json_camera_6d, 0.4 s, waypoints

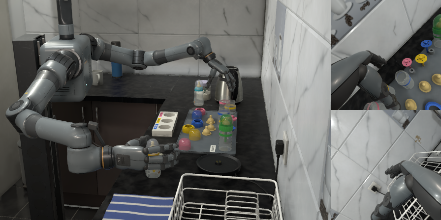R -16 97 1167, 73 -23 64, 68 23 -70, 96, tips 17 -13 122, 29 106 123, 6 107 125, -18 107 121. L 259 -108 1975, -1 96 29, -92 -13 38, 96, tips 17 13 122, 29 -106 123, 6 -107 125, -13 -40 67. Base. Camera 727, -1 -95 -32
{"right": {"position": [-0.016, 0.097, 1.167], "rotation": [-0.016, -0.946, -0.325, 0.678, 0.228, -0.699], "gripper": 0.096, "thumb": [0.017, -0.013, 0.122], "index": [0.029, 0.106, 0.123], "middle": [0.006, 0.107, 0.125], "ring": [-0.018, 0.107, 0.121]}, "left": {"position": [0.259, -0.108, 1.975], "rotation": [-0.396, 0.264, -0.879, -0.918, -0.128, 0.375], "gripper": 0.096, "thumb": [0.017, 0.013, 0.122], "index": [0.029, -0.106, 0.123], "middle": [0.006, -0.107, 0.125], "ring": [-0.013, -0.040, 0.067]}, "base": [0.000, 0.000, 0.000]}

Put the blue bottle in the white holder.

{"right": {"position": [-0.017, 0.097, 1.168], "rotation": [-0.014, -0.947, -0.321, 0.680, 0.226, -0.697], "gripper": 0.096, "thumb": [0.017, -0.013, 0.122], "index": [0.029, 0.106, 0.124], "middle": [0.006, 0.107, 0.125], "ring": [-0.018, 0.107, 0.121]}, "left": {"position": [0.261, -0.105, 1.963], "rotation": [-0.410, 0.291, -0.864, -0.912, -0.127, 0.390], "gripper": 0.096, "thumb": [0.017, 0.013, 0.122], "index": [0.029, -0.106, 0.123], "middle": [0.006, -0.107, 0.125], "ring": [-0.013, -0.040, 0.068]}, "base": [0.000, 0.000, 0.001]}
